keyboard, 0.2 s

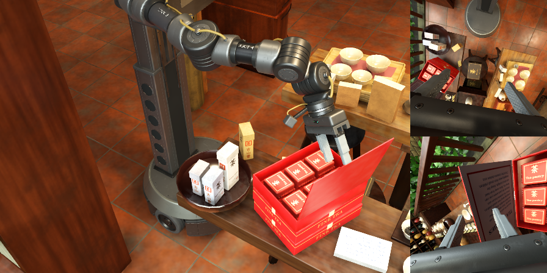R 271 799 730, 30 81 -51, -41 59 70, 57. L 152 518 1299, 0 100 0, 58 0 82, 110. Camera 1187, -5 69 72, 100 7 0

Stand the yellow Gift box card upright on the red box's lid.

R> d3 f18 s7
